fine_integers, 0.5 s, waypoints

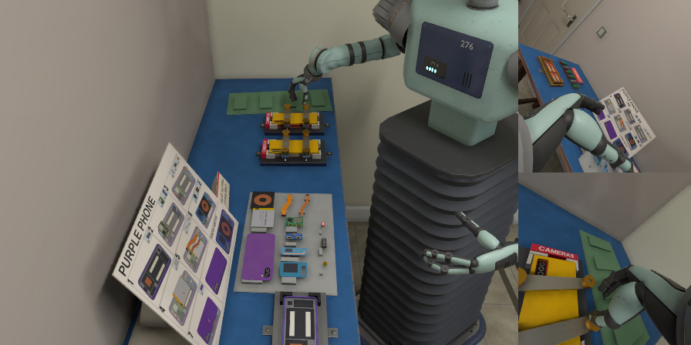R 61 -586 895, 1 0 -100, 12 -99 0, 33, tips 11 16 104, 20 62 105, 5 62 105. L 417 292 1109, 17 -98 6, -95 -15 29, 81, tips 13 10 103, 18 -89 104, 3 -89 105. Base. Camera 984 622 1688, -42 -69 -59, -83 55 -5
6128,-58627,89488,-31320,-1965,-130,3267,1148,1634,10382,2015,6150,10507,535,6172,10483,41655,29201,110885,13892,-8524,11452,8060,1267,1025,10333,1784,-8896,10429,341,-8945,10527,0,0,0

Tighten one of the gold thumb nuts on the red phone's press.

9372,-61156,89216,-30676,-6767,3,3270,1270,1672,10465,2010,6161,10505,534,6174,10562,41763,29088,110876,13904,-8524,11442,8060,1267,1024,10334,1785,-8896,10429,341,-8945,10527,2,-6,-2
